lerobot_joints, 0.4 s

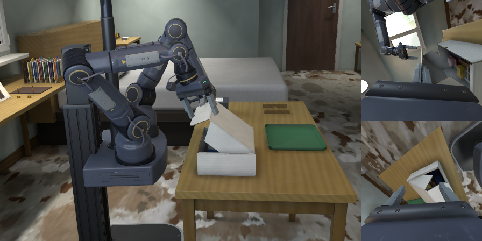R joints -40 -29 -30 115 -34 74 -44, 320 -324 241, 36 7 -93, -78 57 -26, 90. L joints -33 37 -36 125 86 93 -88, 332 -33 187, -14 -99 0, 38 -5 -93, 2. Torso joints 379. Base. Camera 256 -1703 643, -1 96 -30, 100 0 -4
{"right_j1.pos": -39.7, "right_j2.pos": -28.7, "right_j3.pos": -30.1, "right_j4.pos": 114.8, "right_j5.pos": -34.1, "right_j6.pos": 73.6, "right_j7.pos": -43.9, "right_grip.pos": 82, "left_j1.pos": -32.8, "left_j2.pos": 37.4, "left_j3.pos": -36.2, "left_j4.pos": 124.7, "left_j5.pos": 85.5, "left_j6.pos": 93.2, "left_j7.pos": -88.0, "left_grip.pos": 2, "t1.pos": 379.2, "forward.pos": 0.0, "left.pos": 0.0, "turn_left.pos": 0.0}

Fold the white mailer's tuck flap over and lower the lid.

{"right_j1.pos": -43.9, "right_j2.pos": -20.8, "right_j3.pos": -27.3, "right_j4.pos": 116.5, "right_j5.pos": -31.8, "right_j6.pos": 73.5, "right_j7.pos": -45.5, "right_grip.pos": 82, "left_j1.pos": -30.6, "left_j2.pos": 41.9, "left_j3.pos": -35.3, "left_j4.pos": 124.4, "left_j5.pos": 86.2, "left_j6.pos": 94.6, "left_j7.pos": -110.0, "left_grip.pos": 0, "t1.pos": 379.1, "forward.pos": 0.0, "left.pos": 0.1, "turn_left.pos": 0.0}
